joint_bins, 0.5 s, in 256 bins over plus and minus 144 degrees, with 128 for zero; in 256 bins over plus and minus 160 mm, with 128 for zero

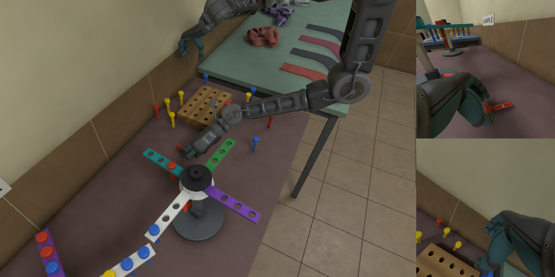R joints -30 12 -28 135 -41 -97 78, 282 -210 248, 0 0 -100, 57 -82 0, 60, tips 15 9 124, 21 84 125, 4 84 125, -12 85 122. L joints -8 12 -36 81 -36 -32 102, 422 75 38, 23 -44 -87, -89 -46 0, 35, tips 15 -22 124, 23 -72 125, 6 -72 125, -10 -40 66. Torso joints 572. Base. Camera 669 667 797, -32 -59 -74, -89 46 2

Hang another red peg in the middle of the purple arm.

128 128 128 128 128 128 128 159 128 128 128 128 128 128 128 128 128 128 128 128 129 128 128 126 127 130 130 95 128 128 128 128 128 128 128 128 128 128 128 128 127 128 128 128
